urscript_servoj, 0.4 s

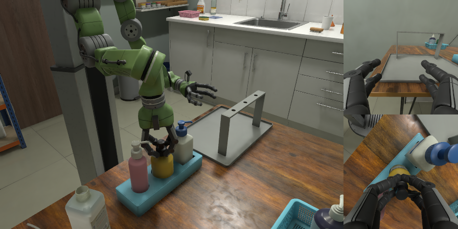R joints 37 -18 31 88 142 125 81, 361 -375 127, 7 7 -100, 94 33 9, 0, tips 19 -5 146, 18 7 146, -18 12 146, -18 -13 146. L joints 22 -26 25 41 -80 74 104, 418 125 72, 88 -47 -7, -47 -88 1, 88, tips 18 52 147, 18 -52 147, -18 -52 147, -18 52 146. Torso joints 833. Base. Camera 555 -919 558, -25 84 -48, 96 27 -2
servoj([0.6384, -0.3110, 0.5375, 1.5418, 2.4737, 2.1871, 1.4157]) # right
rq_move(255) # right
set_thumb([0.019, -0.005, 0.146]) # right
set_index([0.018, 0.007, 0.146]) # right
set_middle([-0.018, 0.012, 0.146]) # right
set_ring([-0.018, -0.013, 0.146]) # right
servoj([0.3835, -0.4485, 0.4304, 0.7082, -1.4046, 1.2848, 1.8078]) # left
rq_move(77) # left
set_thumb([0.018, 0.052, 0.147]) # left
set_index([0.018, -0.052, 0.147]) # left
set_middle([-0.018, -0.052, 0.147]) # left
set_ring([-0.018, 0.052, 0.146]) # left
set_torso([0.833])
set_base([0.000, 0.000, 0.0000])

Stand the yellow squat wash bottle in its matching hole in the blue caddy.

servoj([0.6390, -0.3073, 0.5248, 1.5377, 2.4869, 2.1655, 1.4265]) # right
set_thumb([0.018, 0.002, 0.142]) # right
set_index([0.018, -0.005, 0.140]) # right
set_middle([-0.018, 0.001, 0.142]) # right
set_ring([-0.018, -0.001, 0.141]) # right
rq_move(76) # left
set_index([0.018, -0.053, 0.147]) # left
set_middle([-0.018, -0.053, 0.146]) # left
set_base([0.000, 0.000, 0.0001])
